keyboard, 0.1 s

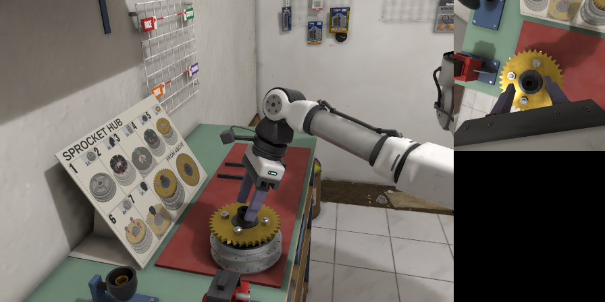R 18 430 650, -36 93 -8, -20 1 98, 60. Base. Camera 558, -2 42 91, 100 5 0

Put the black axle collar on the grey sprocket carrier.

> d6 r19 w1 z10
